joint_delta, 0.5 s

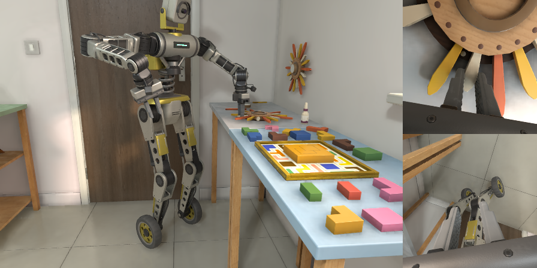R joints 70 80 -83 88 -69 80 20, 381 -412 940, -8 39 -92, -30 -89 -36, 28. L joints 42 41 -62 109 -126 95 -63, 388 175 853, 2 3 -100, 86 -51 0, 17. Torso joints 465. Base. Camera 1256 -1099 1145, -65 71 -26, 74 67 0

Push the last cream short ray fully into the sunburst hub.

R501498500501498501503500 L502507499496483502499491
